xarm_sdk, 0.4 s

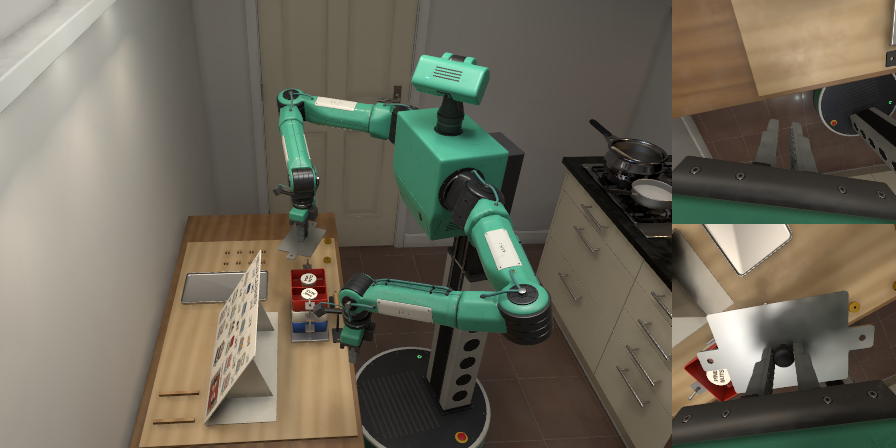R 455 -115 253, 0 -1 -100, -56 -83 1, 23. L 439 397 242, 0 0 -100, -55 -83 0, 14. Base. Camera 760 1292 1308, -23 -79 -57, -96 27 2
right.set_servo_cartesian([454.8, -114.9, 252.7, 179.6, -0.5, -34.0])
right.set_gripper_position(176)
left.set_servo_cartesian([438.7, 397.2, 241.7, -179.9, 0.0, -33.6])
left.set_gripper_position(108)
base.move(0.0, 0.0, 0.0)

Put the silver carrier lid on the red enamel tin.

right.set_servo_cartesian([511.3, -15.4, 250.7, 179.5, -0.1, -12.2])
right.set_gripper_position(0)
left.set_servo_cartesian([439.0, 397.7, 241.3, -180.0, -0.1, -33.6])
